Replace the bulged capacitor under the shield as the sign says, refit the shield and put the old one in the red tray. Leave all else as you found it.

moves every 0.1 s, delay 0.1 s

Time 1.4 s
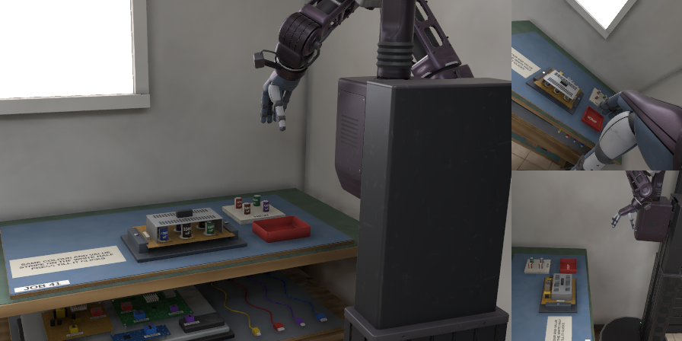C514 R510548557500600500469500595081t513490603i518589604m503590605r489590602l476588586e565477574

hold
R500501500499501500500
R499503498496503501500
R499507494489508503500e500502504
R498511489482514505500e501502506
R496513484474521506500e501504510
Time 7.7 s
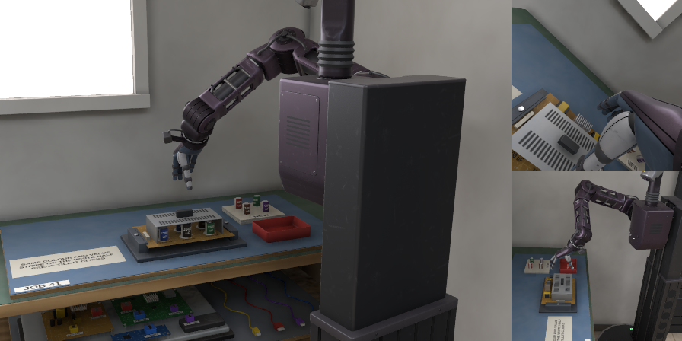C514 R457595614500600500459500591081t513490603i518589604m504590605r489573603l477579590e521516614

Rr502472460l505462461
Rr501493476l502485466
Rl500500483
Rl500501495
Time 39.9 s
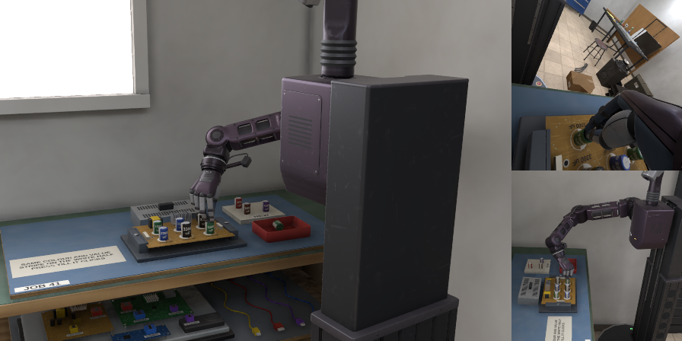C514 R473618614499600500468500405000t512536604i520542605m505541604r492533550l482534545e540557629

hold
R499505499t501510497i499497499m500498499r500501500
R499498499499501499500t501498499i501506500m501507500r500500501l500500501e501494502
R499491499499505499500t501486501i501516501m501517501r499501504l501499505e504489504
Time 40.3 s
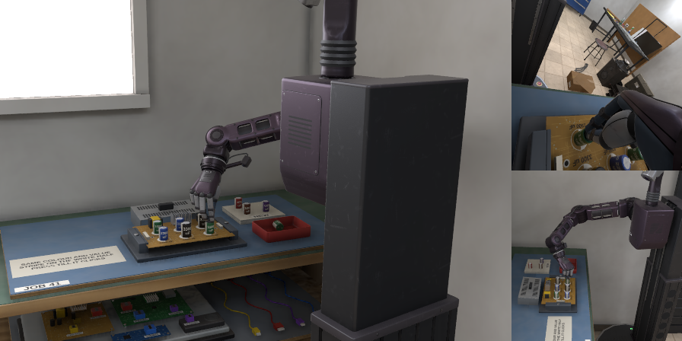C514 R473618614500600500468500405000t512536604i519542605m505541605r492534549l482534544e540557629

R499484499500510500500t500481501i501515500m500519501r500500504l500499504e510488506
R498481500500517500500i500515500r500500503
R495481504500524500500t500492500r500500502l500500501
R490488510500529500500r500500502l500500501
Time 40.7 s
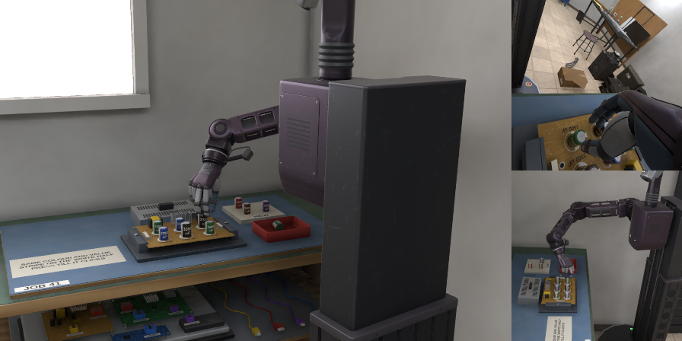C514 R472613615500600500452500412029t512519605i520559606m505561606r492534553l482533548e543552631

R486495514500532500500l500500501
R483499517500534500500l500500501e503487502
R483499517500534500500r500500501
R483499517501534500500
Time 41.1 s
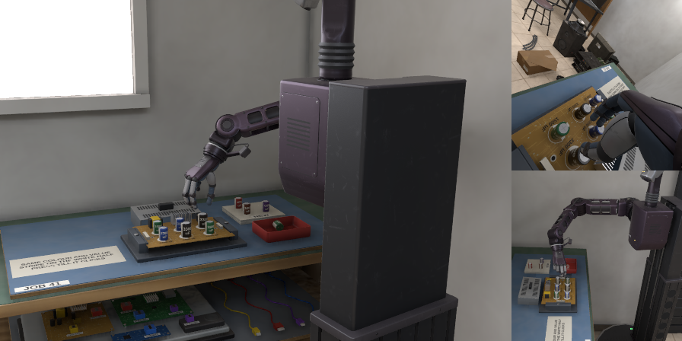C514 R467611621501600499419500442032t513517605i520562606m505562606r492534555l482533549e547548633

R483500517501534500500
R482500517500534500500
R483500518500535501500
R483499517501534501500e477475490
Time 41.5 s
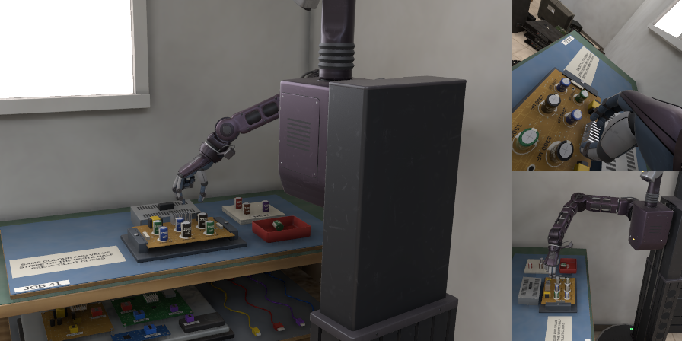C514 R460611629501600500401500486032t513517605i520562606m505562606r492534556l482533550e543540632

R483499517501534501500e483493493
R482500517502534502500e485508495
R482500519502535503500e486514495
R482499519503535503500e485519494
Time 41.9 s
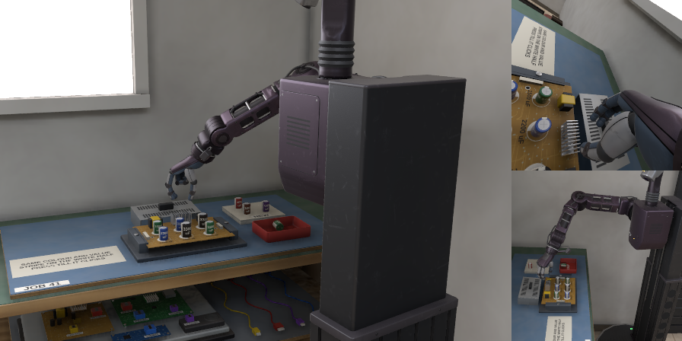C514 R453611636499600501405498532032t513517605i520562606m505562606r492534556l482533550e536535629

R482500519503535503500
R483500518502535502500
R483500517502535502500
R485501515502532502500
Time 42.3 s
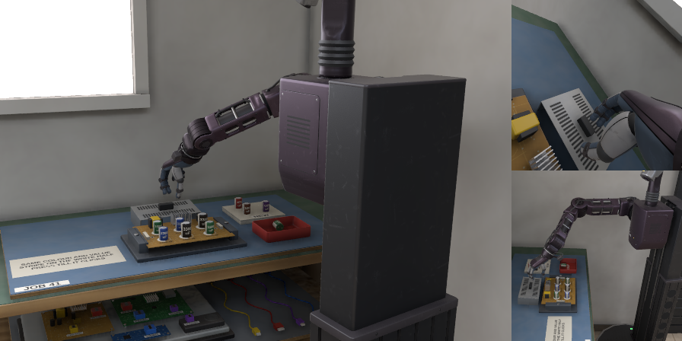C514 R445610644496600505431494572032t513517605i520562606m505562606r492534556l482533550e528542625

R487502513502526502500
R492506508502517501500
R496509503501509501500
R499508500
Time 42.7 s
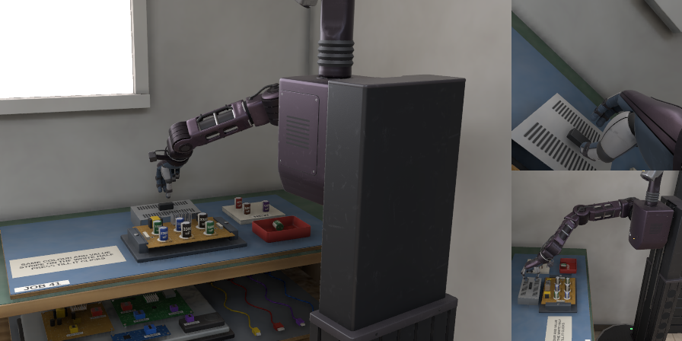C514 R441612649496600508457491590032t513517605i520562606m505562606r492534556l482533550e518547617

R500503499500501500500
R501500499
hold
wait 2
R500505499501499500500t500506500i500494500m500494500
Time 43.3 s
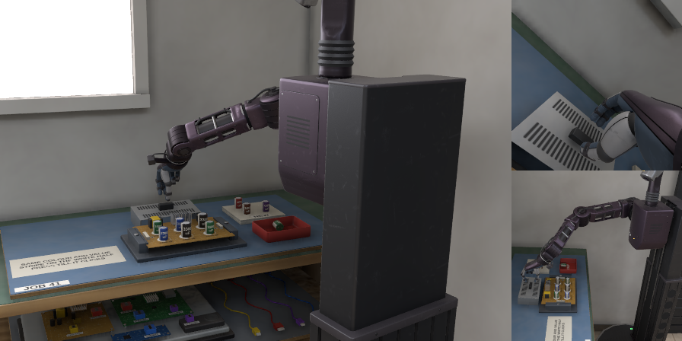C514 R441614649496600508459491591032t513517605i520562606m505562606r492534556l482533550e516549616

R500511499e502513499
R500515499501498500500t500506500i500494500m500494500e500517498
R500515500t500505500i500494500m500494500e501518497
R500512500t500505500i500494500m500494500e501515497
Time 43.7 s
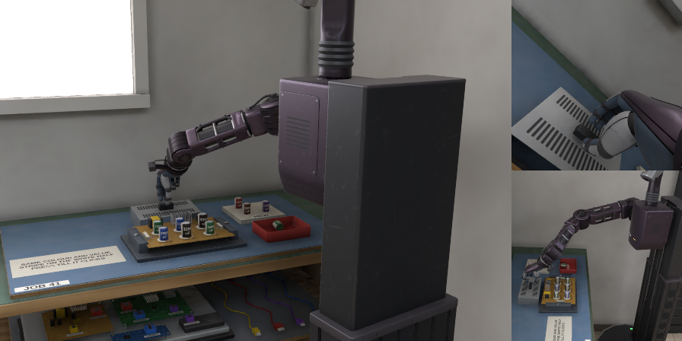C514 R441618650496599509457490590020t513523605i520556606m505555606r492534556l482533550e517553616

R500509499t500505500i500494500m500494500e500512497
R500504499t500505500i500493500m500494500
R500502499t500501499m500500499
Rt502520492i498491496m500491495r500500499
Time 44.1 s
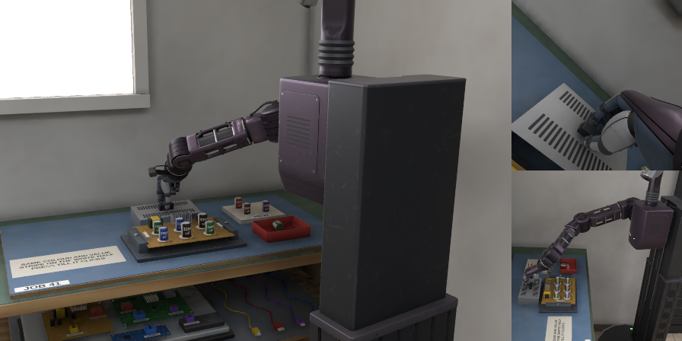C514 R441621650496599510457490590011t513526605i520549606m505549606r492534556l482533550e517558615

Rt505538480i496483491m499483490r500500497l500500498
Rt508546467i495476486m498477486l501500498
Rt508544468m498477485
Rt508544468i497475486r500500498l501500498
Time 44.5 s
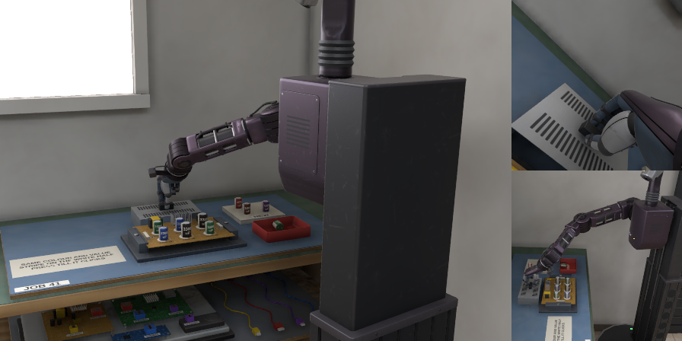C514 R440621650496599509457490590007t513529604i518549605m505549605r492534553l482533548e517558614

Rt508543469r500500498
Rr500500498l500500498
hold
Rr500500498l500500498
Rr500498499
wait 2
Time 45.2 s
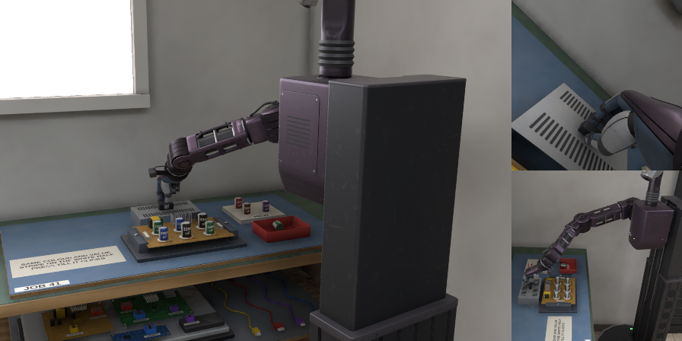C514 R441621650496599509457490590007t513529604i520549605m505549605r492533550l482533544e517558614

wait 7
R500494499
R500487499
R500477500498501499500
R500471499496501498500
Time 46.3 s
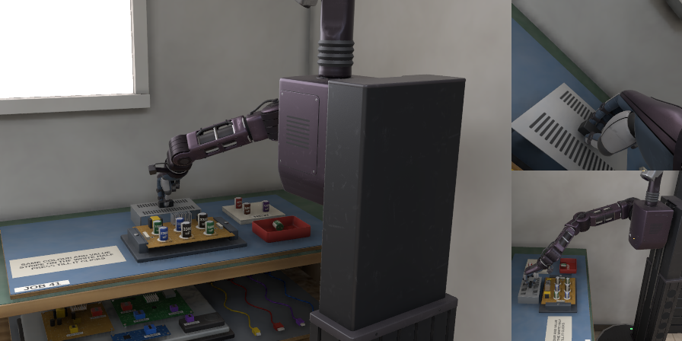C514 R441618650496600509457490590007t513529604i520549605m505549605r492532550l482533544e517557615

R499469499495501498500
R499470499495501498500
R500476500496501498500
R500482500497501498500
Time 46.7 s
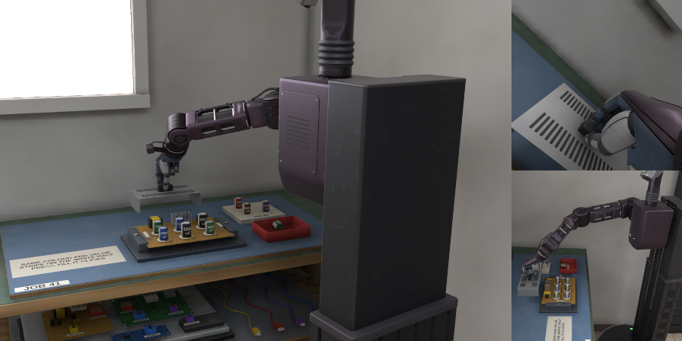C514 R440607650499600502458497591007t513529604i520549605m505549605r492532550l482533544e517550617

R500490499
hold
hold
hold
R504497492501500501500
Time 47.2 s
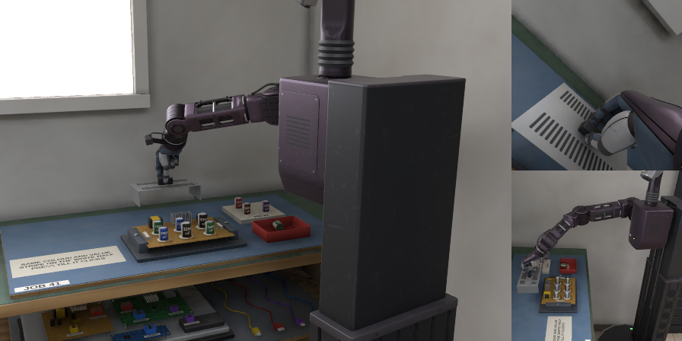C514 R440603650500600500459500591007t513529604i520549605m505549605r492532550l482533544e517548617

R507494484502500501500
R512491474502500501500e513486512
R515491465502500501500e514483512
R519493457
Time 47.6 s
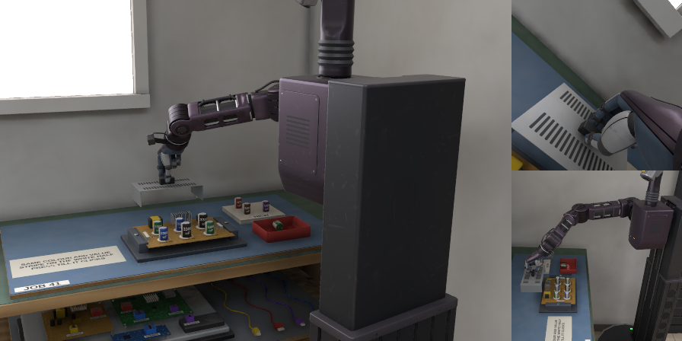C514 R443602645499600502459498591007t513529604i520549605m505549605r492532550l482533544e521545620

R522497451501500500500
R523497449
R522501450e489451488
R518509460e483453484
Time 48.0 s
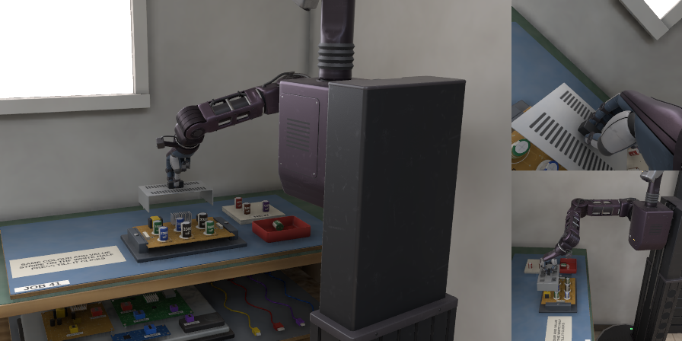C514 R451600626498600504458495591007t513529604i520549605m505549605r492532550l482533544e526541624

R514516473e488479489
R507522484
R503521495
R501519499
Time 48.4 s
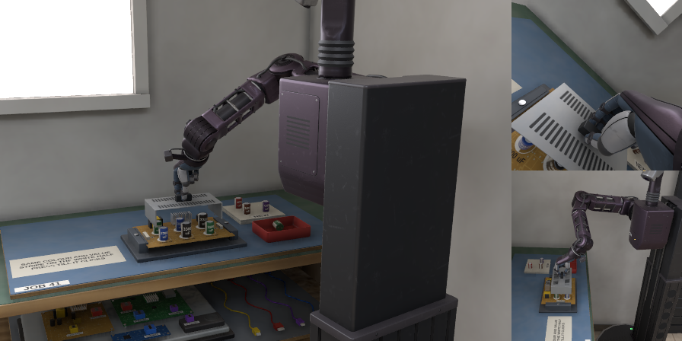C514 R457606614498600504459495591007t513529604i520549605m505549605r492532550l482533544e521531619

R500515498
R499508498
hold
hold
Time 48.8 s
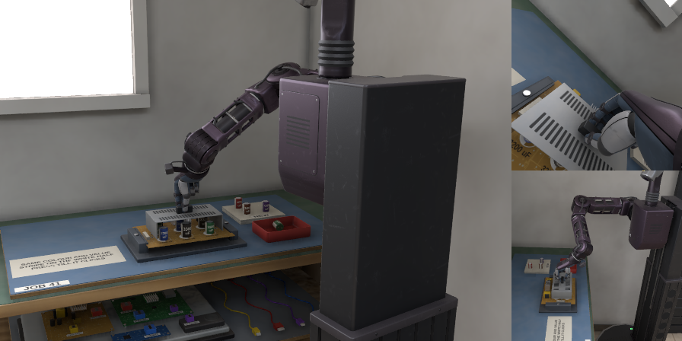C514 R457612614498600504459496591007t513529604i520549605m505549605r492532550l482533544e520536619

R501499499
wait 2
R500500499500500499500
R500501499
R500502499
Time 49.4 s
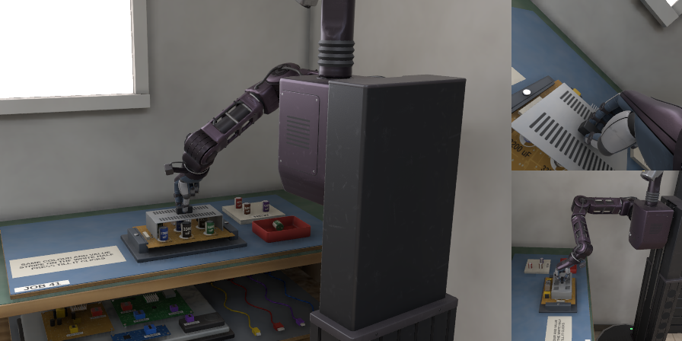C514 R457612614499600504458496591007t513529604i520549605m505549605r492532550l482533544e520536619

R501502499
R501502499
R500503499
R500504499
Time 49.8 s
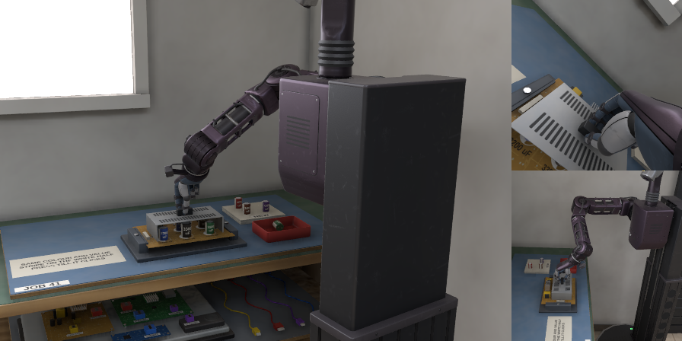C514 R457614614499600504458496591007t513529604i520549605m505549605r492532550l482533544e520537619

R500505498
R501506499
R501509499
R500511499
